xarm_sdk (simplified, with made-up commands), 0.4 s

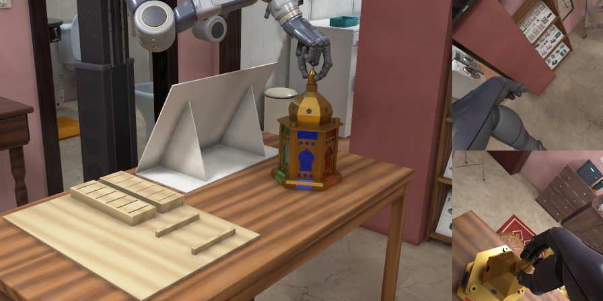R 589 -69 280, 0 1 -100, 100 -6 0, 19, tips 15 30 124, 24 64 125, 6 64 125, -10 42 56, -22 41 51. L 244 549 354, 0 0 -100, -50 -86 0, 96, tips 15 12 123, 21 -106 124, 4 -106 125, -13 -107 122, -28 -104 102. Base. Camera 1036 -1377 553, -44 84 -33, 88 47 1
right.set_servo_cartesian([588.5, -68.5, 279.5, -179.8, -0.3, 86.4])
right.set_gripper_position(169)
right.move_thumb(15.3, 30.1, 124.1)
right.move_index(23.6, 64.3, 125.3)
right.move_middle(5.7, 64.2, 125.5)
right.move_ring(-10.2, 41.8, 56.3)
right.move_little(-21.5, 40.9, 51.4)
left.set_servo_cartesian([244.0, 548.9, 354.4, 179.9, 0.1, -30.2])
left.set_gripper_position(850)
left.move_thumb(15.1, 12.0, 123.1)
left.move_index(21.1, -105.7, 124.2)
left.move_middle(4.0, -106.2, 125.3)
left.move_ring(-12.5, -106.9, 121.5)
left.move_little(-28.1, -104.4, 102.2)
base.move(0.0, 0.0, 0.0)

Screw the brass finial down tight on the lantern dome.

right.set_servo_cartesian([589.9, -68.8, 280.0, -179.9, 0.2, 36.3])
right.set_gripper_position(38)
right.move_thumb(16.1, 39.9, 121.3)
right.move_index(22.9, 59.5, 124.2)
right.move_middle(5.5, 57.8, 123.3)
right.move_ring(-9.7, 41.4, 56.6)
right.move_little(-21.0, 40.6, 51.9)
left.set_servo_cartesian([243.9, 549.3, 354.2, 179.9, 0.1, -30.2])
